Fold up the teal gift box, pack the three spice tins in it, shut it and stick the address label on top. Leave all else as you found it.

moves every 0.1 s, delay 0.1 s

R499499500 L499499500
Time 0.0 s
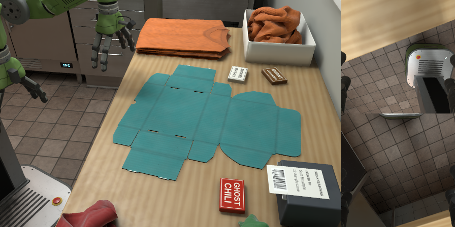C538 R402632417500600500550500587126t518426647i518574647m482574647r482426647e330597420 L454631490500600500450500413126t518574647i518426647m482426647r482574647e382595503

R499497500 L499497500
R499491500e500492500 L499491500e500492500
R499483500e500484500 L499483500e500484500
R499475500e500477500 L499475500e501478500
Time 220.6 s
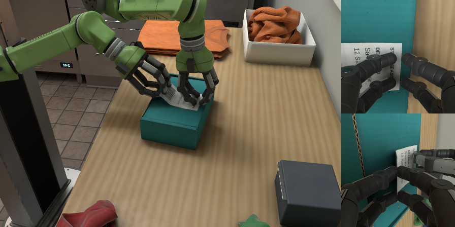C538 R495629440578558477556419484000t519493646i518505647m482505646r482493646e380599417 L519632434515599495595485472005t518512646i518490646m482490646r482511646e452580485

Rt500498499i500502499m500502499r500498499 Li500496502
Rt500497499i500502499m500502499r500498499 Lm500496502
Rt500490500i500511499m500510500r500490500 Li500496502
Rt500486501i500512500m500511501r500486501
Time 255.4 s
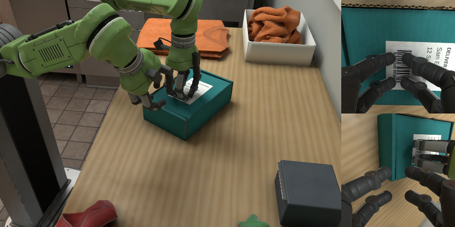C538 R494612410533582547546443568016t518484646i518516646m482516646r482484646e408586412 L508632439501600499561500579007t518512646i518489647m482490646r482511646e448571489

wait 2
Lm500497502r500500502
Li500501500
hold
R503501499 Lr500501502
Lm500497502
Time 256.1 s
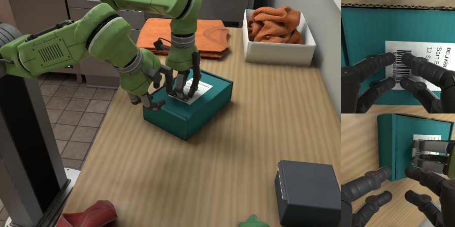C538 R493612410533582547546443568016t518484646i518516646m482516646r482484646e408586412 L508632440502600499561500579006t518511646i518488646m482489646r482511646e448571489

hold
hold
R501497497t500496500i500503500m500503500r500497500 L499503502t500504501i500497501m500493502r500505502
R500494495t500490500i500509500m500509500r500491500 L499491502t500511501i500490501m500486502r500512502
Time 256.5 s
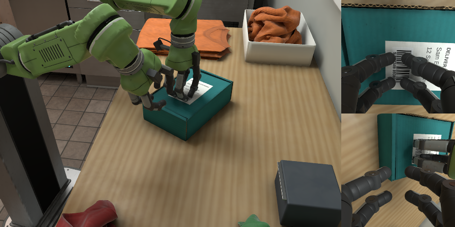C538 R494612410533582547546443568017t518484646i518516646m482517646r482483646e408586412 L508632440502600499561500579006t518511646i518489646m482489646r482511646e448571489

R500492494t500486500i500514500m500514500r500486500 L501480503t500515500i500485500m500478501r500521501
R498492495t500485500i500516500m500516500r500484500 L503470506t500516500i500483500m500480500r500521500
R496490496500500500500 L506468515499500501500t500512500i500486500m500488499r500513499
R495491496 L511469524497500502500t500507500i500492500m500496499r500505499
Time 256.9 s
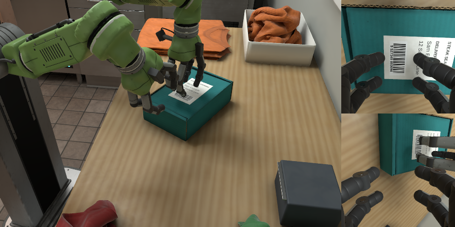C538 R495609407532582547546443568048t518468646i518531647m482531646r482469646e409585411 L510624441500600500561500579040t518529647i518473647m482468648r482531648e449568489

R497492496 L518473532497500503500
R499492496 L522475535497500503500
R500492495 L524477536497500503500
R500492494 L524478536497500503500
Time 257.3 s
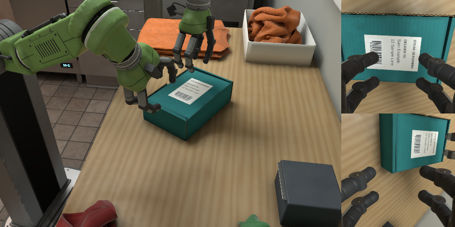C538 R493606405532582547546443568054t518465646i518535646m482535646r482465646e410582410 L517613453497600495561506579050t518533647i518467647m482467647r482533647e452562494

R498492494 L523477535497500502500
R497492495 L521477535497500502500
R497491495 L518479531497500502500
R497492496 L514483526498500502500
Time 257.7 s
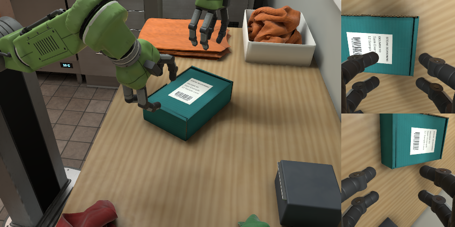C538 R493603403532582547546443568055t518465646i518535646m482535646r482465646e410580409 L526604467493599490561512579050t518533647i518467647m482467647r482533647e458556500

R499495497 L508491515
hold
R499500500 L499499500500500500500
hold
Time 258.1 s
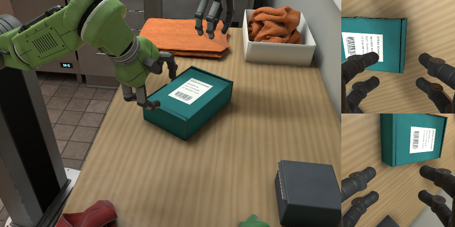C538 R493601402532582547546443568055t518465646i518535646m482535646r482465646e411579408 L530601473491599489561514578050t518533647i518467647m482467647r482533647e462552502

hold
hold
L499500501
R498499501
R497499502
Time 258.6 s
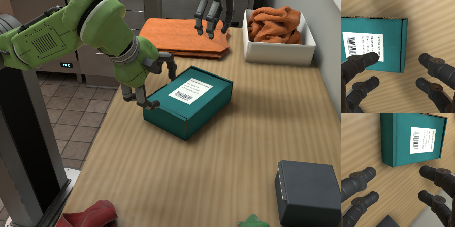C538 R493601402532582547546443568055t518465646i518535646m482535646r482465646e411579408 L529601473491599489561514578050t518533647i518467647m482467647r482533647e462552502

L499500500
R498499501
hold
L499500501
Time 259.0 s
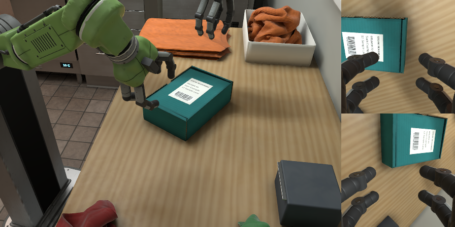C538 R493601402532582547546443568055t518465646i518535646m482535646r482465646e410579408 L530601473491599489560514578050t518533647i518467647m482467647r482533647e462552502

hold
hold
hold
hold
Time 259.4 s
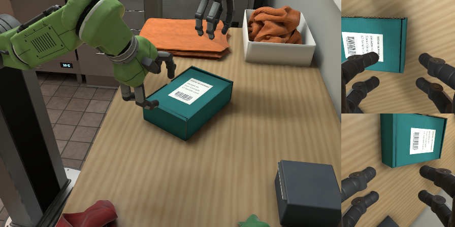C538 R492601402532582547546443568055t518465646i518535646m482535646r482465646e410579408 L530601473491599489560514578050t518533647i518467647m482467647r482533647e462553502

hold
hold
hold
hold
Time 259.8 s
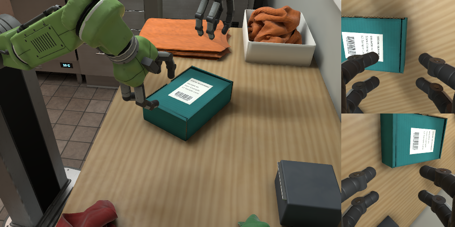C538 R493601402532582547546443568055t518465646i518535646m482535646r482465646e410579408 L530601473491599489560514578050t518533647i518467647m482467647r482533647e462553502

done
